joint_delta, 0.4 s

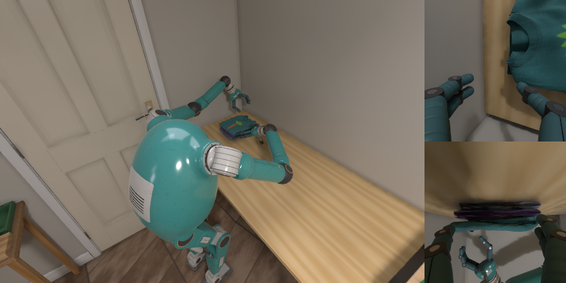R joints 66 33 -38 87 79 -47 -123, 585 62 826, 25 83 -50, -96 29 0, 126, tips 0 -76 145, 12 74 146, -12 74 146. L joints 85 35 -8 49 49 -86 -11, 747 237 887, 37 -32 -87, -85 26 -46, 70, tips 0 44 146, 12 -43 147, -12 -43 146. Torso joints 407. Base. Camera -355 -696 1654, 51 63 -59, 71 -70 -12

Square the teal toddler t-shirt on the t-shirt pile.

R496510504513503496504500t500500500i500499500m500500500 L487505506536500497516526t500517500i500483500m500483500 B500500500
